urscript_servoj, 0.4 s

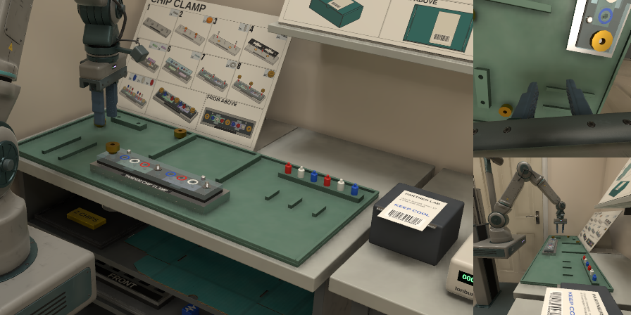R joints -16 26 5 108 -3 46 100, 514 158 88, 0 -1 -100, -98 -21 0, 40. Torso joints 451. Camera -498 -769 620, 78 47 -42, 53 -85 4
servoj([-0.2735, 0.4578, 0.0803, 1.8781, -0.0604, 0.8067, 1.7418])
rq_move(163)
set_torso([0.451])

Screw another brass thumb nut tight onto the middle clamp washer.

servoj([-0.1796, 0.5913, 0.2948, 1.6751, -0.2149, 0.9003, 1.0123])
